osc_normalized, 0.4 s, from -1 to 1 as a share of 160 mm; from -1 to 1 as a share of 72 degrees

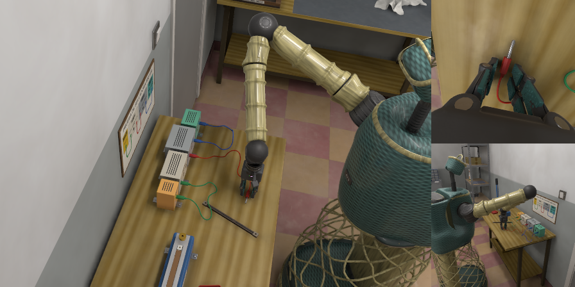R 515 -138 18, -1 0 -100, 93 -36 -1, 31. Camera 930 1011 1518, -15 -68 -72, -99 13 8

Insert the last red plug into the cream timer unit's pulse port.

[0.003, 0.000, -0.004, -0.001, -0.004, 0.000, 0.62]
